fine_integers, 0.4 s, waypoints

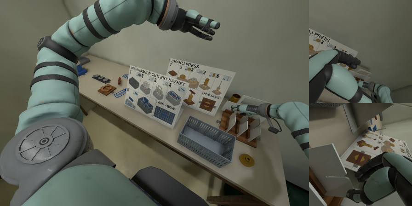R 641 -154 959, 47 6 -88, 0 100 7, 26, tips 13 20 105, 18 59 105, 4 59 105. L 459 88 1364, 7 -97 -22, -90 -16 40, 81, tips 13 10 103, 18 -89 104, 3 -89 105. Base. Head 32 44. Camera 95 44 1440, 56 38 -73, 53 -85 -3
64070,-15407,95858,238,26541,946,2588,1273,2020,10466,1764,5861,10525,352,5873,10508,45869,8836,136355,16142,-9639,8596,8060,1269,1027,10333,1784,-8897,10428,340,-8946,10526,0,0,0,5580,7687

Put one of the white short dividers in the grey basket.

64126,-15437,94983,248,26541,924,2615,1229,2009,10423,1761,5883,10529,354,5907,10546,45860,8836,136364,16141,-9644,8598,8060,1268,1025,10334,1785,-8896,10429,340,-8945,10527,-6,-7,0,5576,7687
